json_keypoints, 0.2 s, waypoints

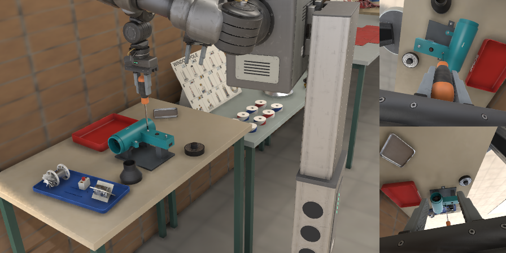R 471 -311 258, -1 53 -85, -100 0 1, 54. L 500 28 253, -1 1 -100, 99 -11 -1, 29. Base. Camera -284 1199 791, 42 -80 -44, -90 -44 -4
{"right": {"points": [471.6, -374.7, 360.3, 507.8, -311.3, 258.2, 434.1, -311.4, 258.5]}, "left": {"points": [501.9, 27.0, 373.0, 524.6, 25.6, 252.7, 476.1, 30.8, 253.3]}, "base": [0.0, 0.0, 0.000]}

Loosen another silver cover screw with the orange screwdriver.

{"right": {"points": [471.1, -374.6, 360.5, 507.4, -311.3, 258.4, 433.7, -311.3, 258.7]}, "left": {"points": [501.9, 25.4, 373.8, 509.3, 21.2, 253.7, 493.0, 33.1, 254.0]}}
